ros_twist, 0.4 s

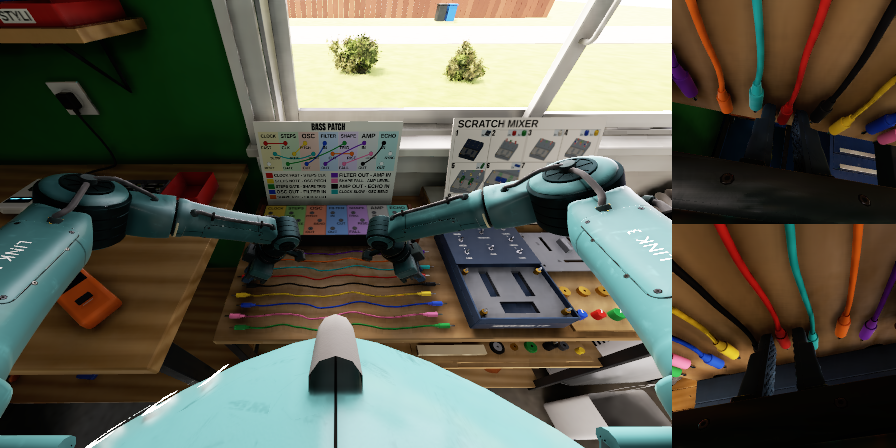R 450 -226 16, 0 -60 -80, 100 0 0, 18. L 446 237 16, 0 61 -79, -100 -1 0, 17. Base. Head 0 46. Camera 109 0 560, 70 0 -72, 0 -100 0

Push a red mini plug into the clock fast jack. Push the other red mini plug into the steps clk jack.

right_twist: {linear: {x: 0.000, y: 0.000, z: 0.000}, angular: {x: -0.01, y: 0.00, z: 0.00}}
right_gripper: {position: 0.000}
left_twist: {linear: {x: -0.001, y: 0.001, z: 0.000}, angular: {x: 0.00, y: 0.00, z: 0.00}}
left_gripper: {position: 0.000}
cmd_vel: {linear: {x: 0.000, y: 0.000}, angular: {z: 0.000}}
head: {pan: 0.00, tilt: 0.00}
